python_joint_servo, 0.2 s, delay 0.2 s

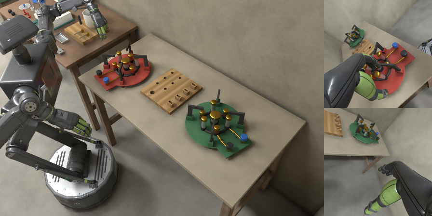R joints 63 107 -22 132 -76 83 -145, 297 -360 1154, 1 0 -100, 100 -1 1, 96, tips 15 -12 123, 21 106 124, 4 106 125, -13 107 122, -28 104 102. L joints 92 107 -75 107 126 -85 -56, 287 448 1057, 1 0 -100, -50 86 -1, 60, tips 15 -9 125, 24 -84 125, 6 -84 125, -10 -40 66, -21 -39 60. Torso joints 406. Base. Camera 690 -1062 2082, -3 65 -76, 100 -3 -6
right.servo_j([1.092, 1.862, -0.381, 2.311, -1.327, 1.451, -2.522])
right.gripper.move(0.096)
right.move_thumb(0.015, -0.012, 0.123)
right.move_index(0.021, 0.106, 0.124)
right.move_middle(0.004, 0.106, 0.125)
right.move_ring(-0.013, 0.107, 0.122)
right.move_little(-0.028, 0.104, 0.102)
left.servo_j([1.601, 1.868, -1.308, 1.867, 2.196, -1.489, -0.979])
left.gripper.move(0.060)
left.move_thumb(0.015, -0.009, 0.125)
left.move_index(0.024, -0.084, 0.125)
left.move_middle(0.006, -0.084, 0.125)
left.move_ring(-0.010, -0.040, 0.066)
left.move_little(-0.021, -0.039, 0.060)
torso.move(0.406)
base.move(0.000, 0.000, 0.000)

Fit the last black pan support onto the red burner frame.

right.servo_j([1.091, 1.861, -0.379, 2.310, -1.327, 1.452, -2.522])
left.servo_j([1.625, 1.998, -1.224, 1.843, 2.057, -1.433, -0.637])
left.move_ring(-0.010, -0.040, 0.065)
